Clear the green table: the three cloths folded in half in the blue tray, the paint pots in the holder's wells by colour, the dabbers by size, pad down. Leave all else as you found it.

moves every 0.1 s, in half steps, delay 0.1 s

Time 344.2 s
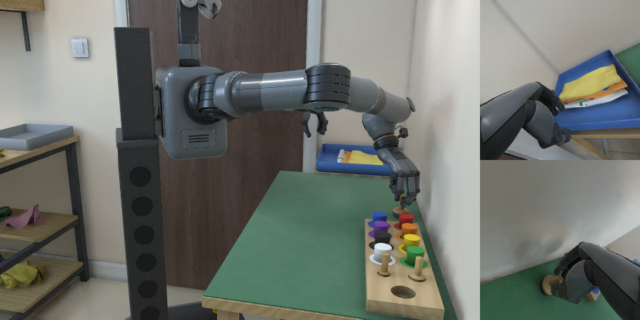C515 R610600529500600500535500406016t517530623i525562625m506564624r487540567e550523486 L575584671517598504404517477037t517480624i526427625m506427625r485427621e463571695

Rt500504500i499494499m500496500
Rt500499500i500497500m500495500
Ri500501500
Rt500501500i500501500m500501500
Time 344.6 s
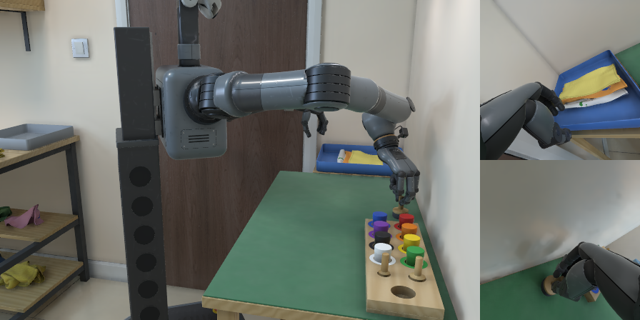C515 R610600529500600500535500406007t517534624i524556624m506559625r487540567e550523486 L575584671517598504404517477037t517480624i526427625m506427625r485427621e463571695

Rt500506498i500498499m500500499r500500499
Rt500507498m500499499r500500497
hold
Rm500497499r500500497
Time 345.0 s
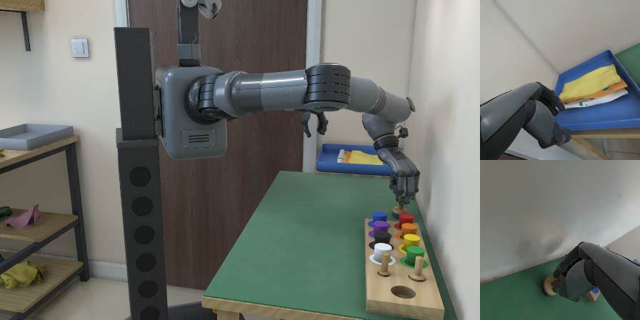C515 R610600529500600500535500406005t517535623i524556624m506559624r487540566e550523486 L575584671517598504404517477037t517480624i526427625m506427625r485427621e463571695

Ri500498500r500500497
Rr500500497
Rr500500497
hold
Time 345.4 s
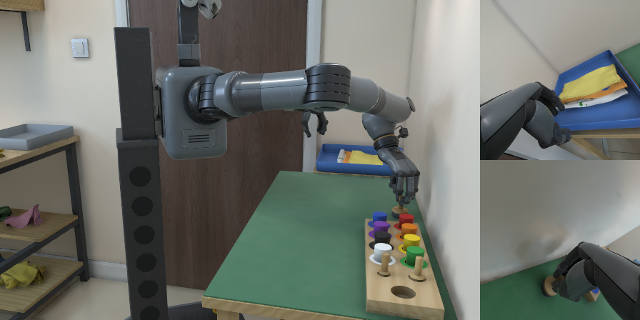C515 R610600529500600500535500406005t517535623i524555624m506558624r487540562e550523486 L575584671517598504404517477037t517480624i526427625m506427625r485427621e463571695

hold
Rr500501499
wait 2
R500494500
R498488499
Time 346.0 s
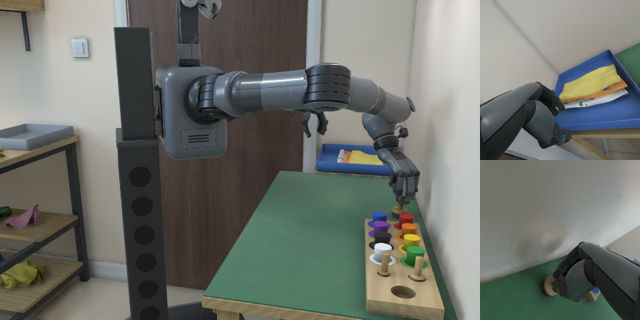C515 R610600529500600500535500406005t517535623i524555624m506558624r487541560e550523486 L575584671517598504404517477037t517480624i526427625m506427625r485427621e463571695

R498478499
R498468499
R499456502
R499446502
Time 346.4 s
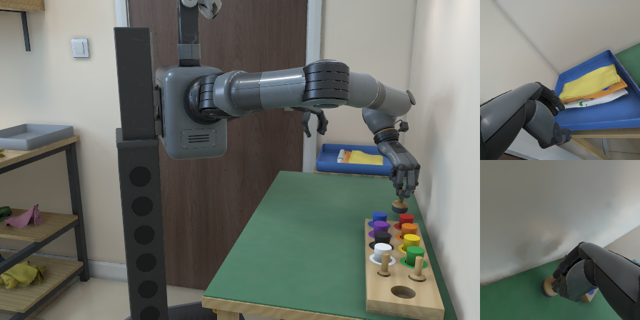C515 R610595528500600500535500406005t517535623i524555624m506558624r487541560e549521485 L575584671517598504404517477037t517480624i526427625m506427625r485427621e463571695

R498436499
R494432493
R486448467
R478470436497502501500
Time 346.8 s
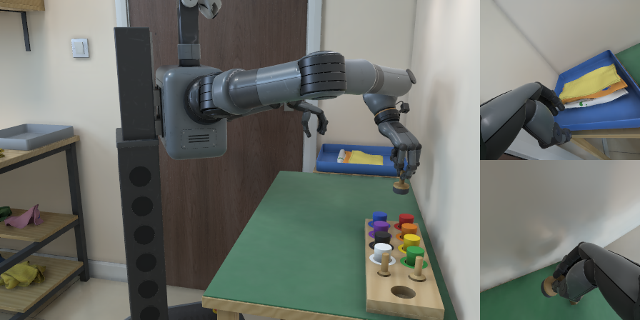C515 R609581527500600500535500406005t517535623i524555624m506558624r487541560e547516483 L575584672517598504404517477037t517480624i526427625m506427625r485427621e463571695

R474488416
R474498412498502499500i500498499r500501499
R472502411498502499500t501504499m500497498
R471502413497502501500t501505499i500497499m500496498r500501498
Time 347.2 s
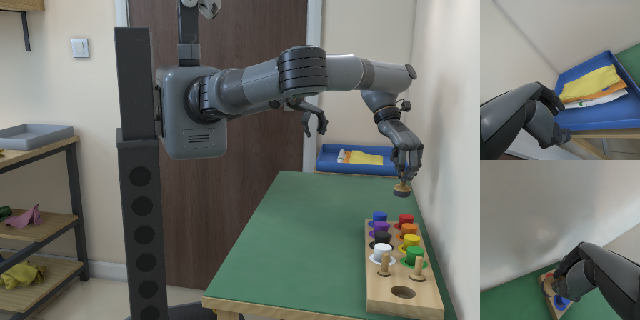C515 R604579509501600499534499406005t517535623i524554624m506558624r487542559e535513473 L575584671517598504404517477037t517480624i526427625m506427625r485427621e463571695

R471502413497502501500
R474502412497504501500m500497499
R472502411t501506499r500500499
R472502411498502499500t500505499i500498499
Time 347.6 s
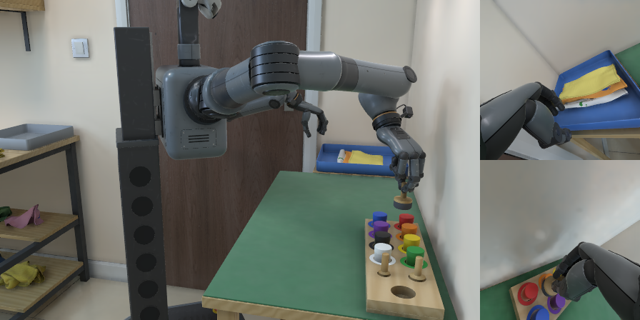C515 R598579490500600497532497405004t517535623i524554624m506558624r486542557e521511464 L575584671517598504404517477037t517480624i526427625m506427625r485427621e463571695

R471502413496502498500t500503499i500499499
R473500413r500500501
R474500412497502501500
R472502411497504501500m500498499r500499502e443496490
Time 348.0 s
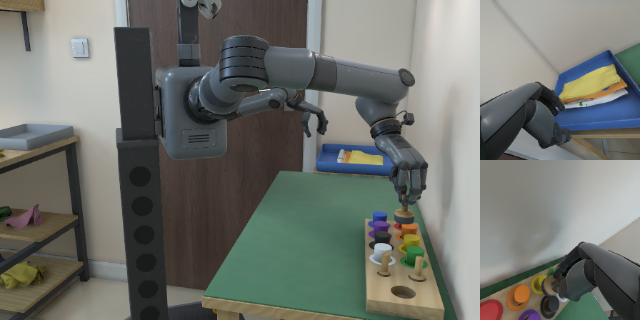C515 R592580471501600496531496405004t517535623i524554624m506558624r486542557e507509460 L575584671517598504404517477037t517480624i526427625m506427625r485427621e463571695

R472502411
R473502413498502499500
R472502415
R474500421498502499500
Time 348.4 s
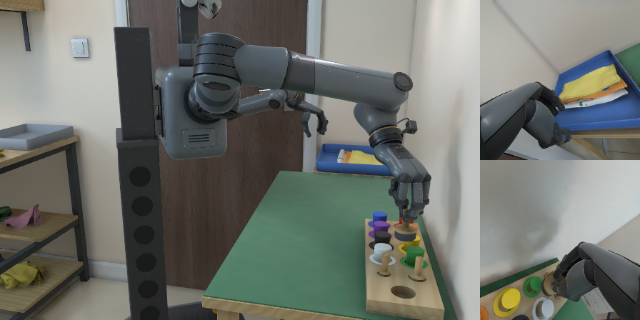C515 R585581452500600494529495404005t517535623i524554624m506558624r487541559e495508459 L575584671517598504404517477037t517480624i526427625m506427625r485427621e463571695

R476500426
R476502430498502499500
R479504438497502501500e480502500
R482508446e487506499
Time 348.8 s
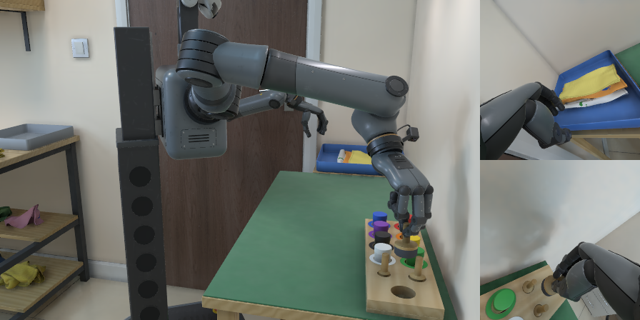C515 R580581436500600493528494404005t517535623i524554624m506558624r487541559e488506459 L575584671517598504404517477037t517480624i526427625m506427625r485427621e463571695

R488520462498502499500
R493532477
R499536488
R500534496
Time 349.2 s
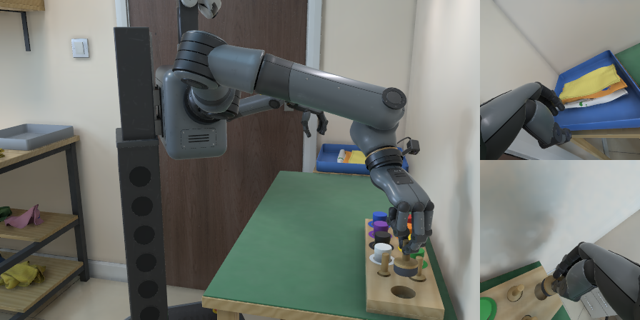C515 R578586428500600492527493404005t517535623i524554624m506558624r487541559e487507459 L575584671517598504404517477037t517480624i526427625m506427625r485427621e463571695

R500528500
R498522499
R498514499
R500508500
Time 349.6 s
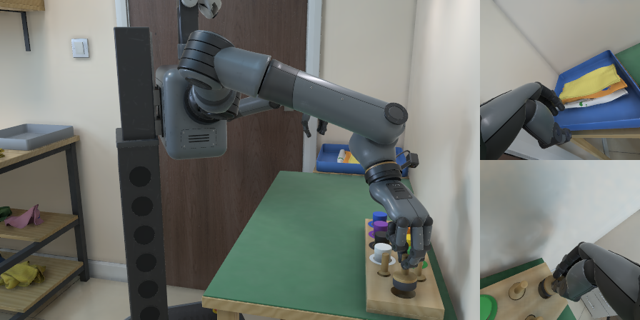C515 R578592428500600492527493404005t517535623i524554624m506558624r487541559e489507459 L575584671517598504404517477037t517480624i526427625m506427625r485427621e463571695

R500504500
hold
R500500500
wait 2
R500500500502500501500
R500500500504500502500
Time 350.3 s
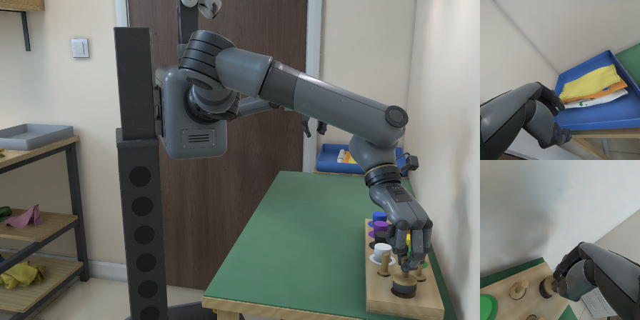C515 R578593428500600492527493404005t517535623i524554624m506558624r487541559e490507459 L575584671517598504404517477037t517480624i526427625m506427625r485427621e463571695

R501500498504500502500
R501500498504500502500
R502502501504500502500
hold
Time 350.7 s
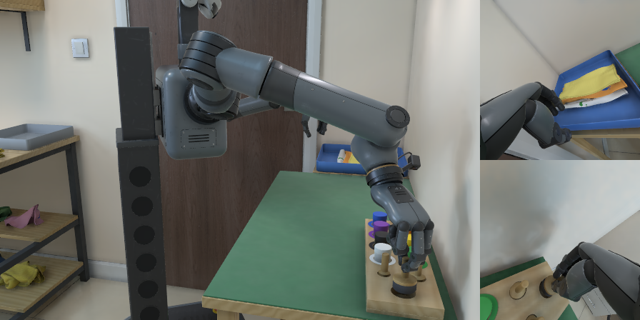C515 R578593428499600495527496404005t517535623i524554624m506558624r487541559e490507459 L575584671517598504404517477037t517480624i526427625m506427625r485427621e463571695

R500502500504500502500
hold
hold
R500500500
